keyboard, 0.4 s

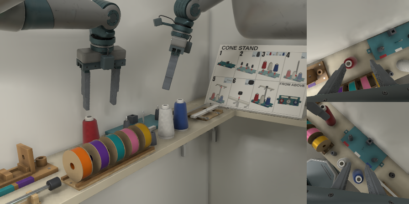R 38 197 1014, -29 96 3, 8 -1 100, 43. L -167 216 866, -15 96 22, 82 0 58, 76. Base. Camera 365, -1 25 97, 100 4 0

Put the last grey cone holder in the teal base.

R> a23 f13 s64 q16 l1 L> a14 f12 s13
